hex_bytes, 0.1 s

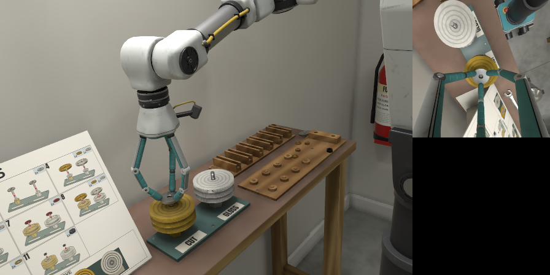R -123 406 664, -1 100 0, -19 0 -98, 29, tips 0 -20 198, 18 10 199, -20 10 199. Base. Camera 515, -4 39 92, 99 10 0

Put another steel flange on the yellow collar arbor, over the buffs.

8057F8804800800800EAF800800800800800800800800800800800800
